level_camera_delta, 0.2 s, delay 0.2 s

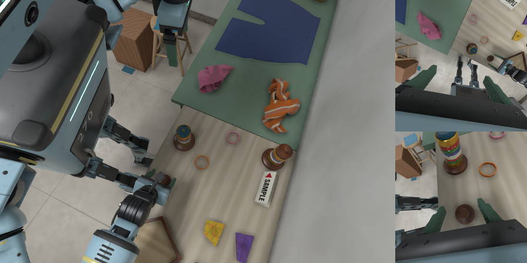R -100 773 138, 24 78 58, 92 1 -39, 75. L -33 383 398, 0 100 0, -18 0 -98, 110. Base. Camera 1641, 3 92 39, 100 -4 0

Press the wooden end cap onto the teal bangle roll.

R496509490500500500500 L500500500 B500500500
